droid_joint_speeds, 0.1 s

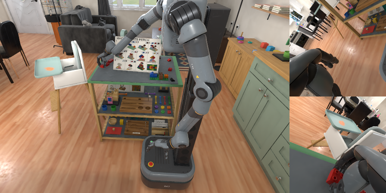R joints 38 51 -78 49 36 -16 71, 632 -478 849, 1 0 -100, 95 -33 1, 26, tips 16 24 123, 25 66 124, 6 66 124, -13 42 57. L joints -28 24 -45 56 42 29 -40, 112 261 615, 19 14 -97, -85 52 -9, 96, tips 17 13 122, 29 -106 123, 6 -107 125, -18 -107 121. Torso joints 849. Base. Camera 184 908 1520, 3 -81 -59, -100 -5 2

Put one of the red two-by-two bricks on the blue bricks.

[-0.30, 0.86, 0.36, 1.15, -0.07, 0.28, 0.19, 0.89, 0.000, 0.000, 0.000, 0.000, 0.000, 0.000, 0.000, 0.000, 0.000, 0.000, 0.000, 0.000, 0.01, 0.00, 0.00, -0.01, 0.00, 0.00, 0.01, 0.00, 0.000, 0.000, 0.000, 0.000, 0.000, 0.000, 0.000, 0.000, 0.000, 0.000, 0.000, 0.000, 0.000, 0.000, 0.000, 0.00]
